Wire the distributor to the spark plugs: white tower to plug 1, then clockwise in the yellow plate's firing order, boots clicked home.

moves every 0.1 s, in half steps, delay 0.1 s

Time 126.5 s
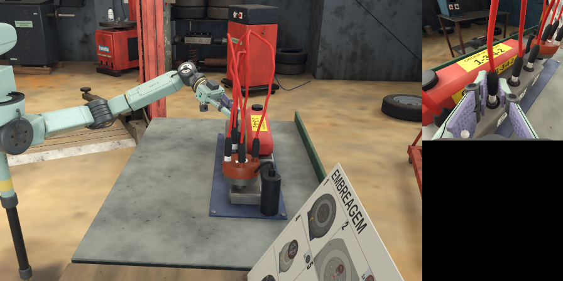C523 R520608574562537431425500434017e400619597

R502532499504500505500
R502538499507500508500
R502544499508500510500
R504552499508500512500
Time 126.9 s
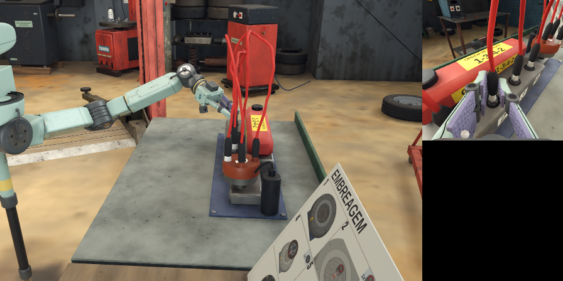C523 R520609574563536431426502433017e400620597

R504558499509502514500
R504554499
hold
hold
R504548499
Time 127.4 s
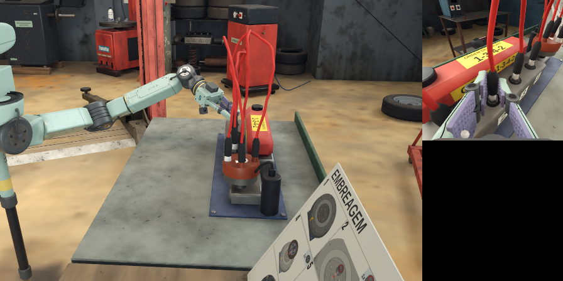C523 R520610574563537431426501433017e400621597

R502532499505502509500
R502512499502502506500e503490501
R500504500499502504500
R500496500
hold
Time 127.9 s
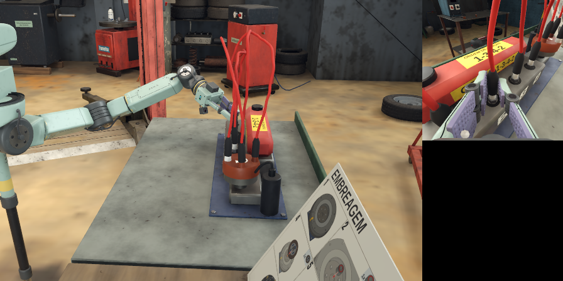C523 R520610574562537431426500433017e400620597

R500496500500500500500
hold
hold
R500498500499500498514
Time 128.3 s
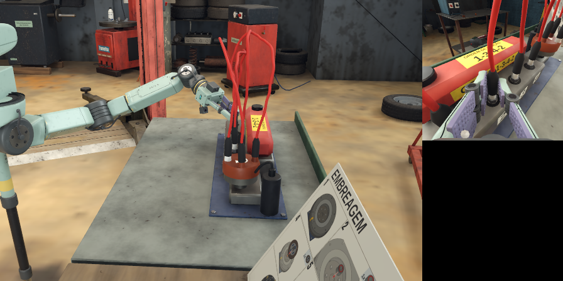C523 R520610574562538431425500433017e400619597

R497498503
R483490518500500500500
R467484534
R452474539
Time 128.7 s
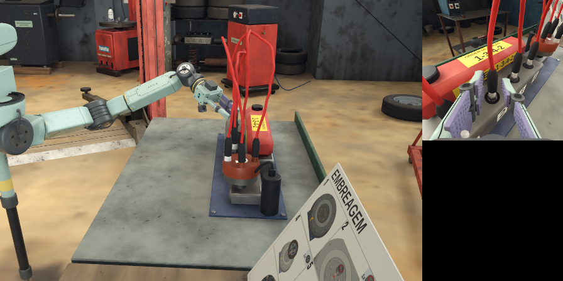C523 R517607578562538431426500433031e398619599

R440470535500500500514e453492524
R427472528e439498526
R420476524500500500540e436510523
R423486523500502500539e439514518
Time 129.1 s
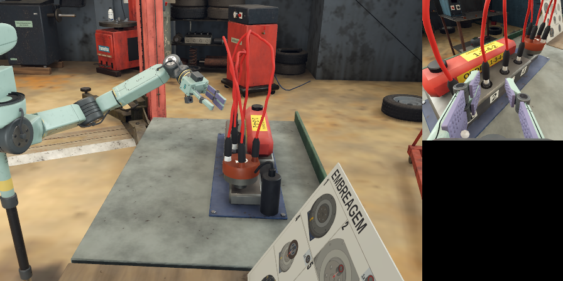C523 R502601584562538431426500433049e386619604

R435496521e450510514
R463502514e470510506
hold
hold
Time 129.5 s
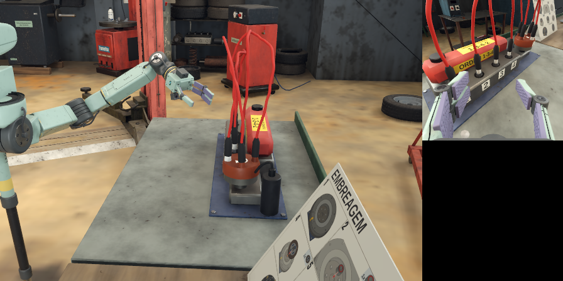C523 R493601588562537431426500433080e379621606

hold
R500500500
hold
hold
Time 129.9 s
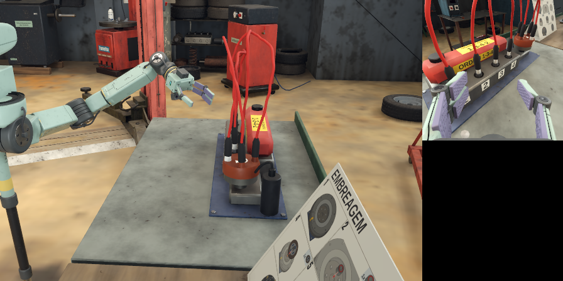C523 R493601588562538431425500434080e379621606

R500500500
hold
hold
hold
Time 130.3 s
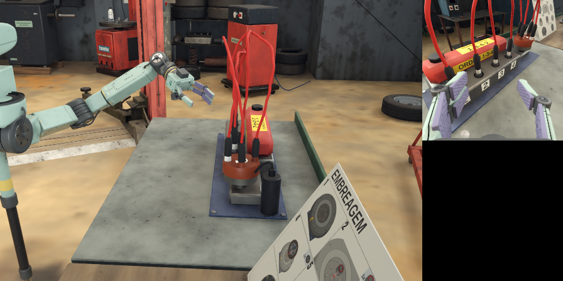C523 R493601588562538431425500434080e379621606

done
